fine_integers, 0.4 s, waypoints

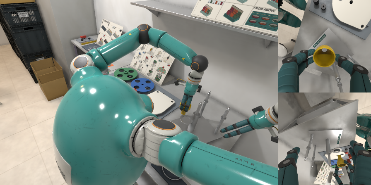R 395 -350 254, 14 41 -90, -95 31 0, 126, tips 0 -75 145, 12 74 147, -12 74 147. L 372 -108 220, 0 1 -100, 92 38 0, 47, tips 0 33 145, 12 -32 146, -12 -32 146. Base. Camera -203 -383 748, 53 58 -62, 76 -65 4
39490,-35042,25449,-16179,22362,3603,12610,0,-7527,14545,1151,7389,14657,-1152,7407,14653,37243,-10836,21977,-17422,-26065,-46,4738,0,3262,14525,1151,-3158,14648,-1152,-3214,14617,0,0,0

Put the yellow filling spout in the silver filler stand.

39493,-35032,25450,-16174,22352,3615,12610,0,-7523,14515,1151,7398,14607,-1152,7412,14605,37593,-12997,20455,-17356,-26213,-58,3296,0,1657,14117,1152,-1917,14423,-1152,-2060,14391,-11,3,0
